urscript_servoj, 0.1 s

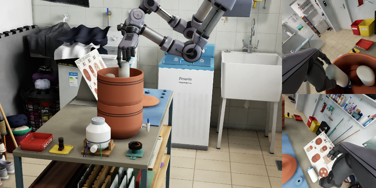R joints 17 27 112 38 -90 -7, 531 -350 385, 0 0 -100, 94 35 0, 66, tips 15 6 125, 24 87 126, 5 87 126, -11 40 66, -27 38 59. L joints 22 -3 97 -39 -104 58, 506 350 361, -1 0 -100, -29 -96 1, 26, tips 14 -18 124, 23 -74 125, 5 -45 63, -12 -43 56, -28 -40 51. Torso joints 743. Base. Camera 344 2094 754, 5 -96 -29, -100 -5 2
servoj([0.3039, 0.4704, 1.9515, 0.6555, -1.5668, -0.1167]) # right
rq_move(79) # right
set_thumb([0.015, 0.006, 0.125]) # right
set_index([0.024, 0.087, 0.126]) # right
set_middle([0.005, 0.087, 0.126]) # right
set_ring([-0.011, 0.040, 0.066]) # right
set_little([-0.027, 0.038, 0.059]) # right
servoj([0.3901, -0.0540, 1.6938, -0.6884, -1.8194, 1.0187]) # left
rq_move(186) # left
set_thumb([0.014, -0.018, 0.124]) # left
set_index([0.023, -0.074, 0.125]) # left
set_middle([0.005, -0.045, 0.063]) # left
set_ring([-0.012, -0.043, 0.056]) # left
set_little([-0.028, -0.040, 0.051]) # left
set_torso([0.743])
set_base([0.000, 0.000, 0.0000])

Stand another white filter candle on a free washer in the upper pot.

servoj([0.3036, 0.4712, 1.9513, 0.6570, -1.5661, -0.1163]) # right
rq_move(80) # right
set_middle([0.005, 0.088, 0.126]) # right
set_little([-0.027, 0.037, 0.059]) # right
servoj([0.3818, -0.0622, 1.5877, -0.7194, -1.8021, 1.1820]) # left
rq_move(226) # left
set_thumb([0.021, -0.056, 0.111]) # left
set_index([0.020, -0.036, 0.110]) # left
